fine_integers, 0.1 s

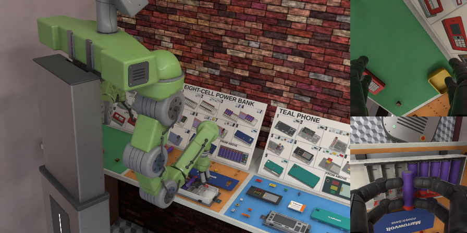R 347 -72 37, -8 20 -98, -33 92 21, 12, tips 18 -14 130, 18 14 130, -18 14 130, -18 -15 130. L 338 455 111, 0 0 -100, 92 -39 0, 126, tips 18 74 147, 18 -74 147, -18 -74 147, -18 74 147. Base. Camera -628 -1095 1029, 58 68 -45, 77 -64 4
34715,-7171,3742,5260,-30389,-3203,1209,1843,-1449,13036,1842,1360,13000,-1842,1361,13001,-1842,-1467,13020,33770,45535,11108,26156,17367,-81,12610,1842,7400,14657,1842,-7408,14654,-1842,-7408,14653,-1842,7408,14653,0,0,0

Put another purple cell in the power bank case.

34378,-8028,3605,5348,-30325,-3139,0,1843,-1115,12825,1842,676,12667,-1842,709,12659,-1842,-726,12672,33774,45570,11084,26161,17366,-82,12610,1842,7400,14657,1842,-7408,14653,-1842,-7408,14653,-1842,7408,14653,7,0,-2
